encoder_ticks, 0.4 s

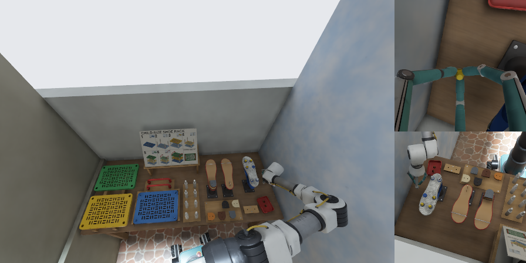R joints 30 88 -73 95 62 -42 -41, 387 -702 861, 16 -21 -96, 42 90 -12, 10, tips 0 -13 198, 9 5 199, -10 6 199. Torso joints 512. Base. Camera 48 -36 2034, 63 -18 -75, -28 -96 -1
2395,3053,1217,3131,2757,1569,1577,10,0,-13,198,9,5,199,-10,6,199,512,0,0,2048

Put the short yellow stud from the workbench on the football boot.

2445,3073,1287,3204,2775,1461,1015,0,0,-4,195,-3,-2,194,3,-1,194,512,0,0,2048
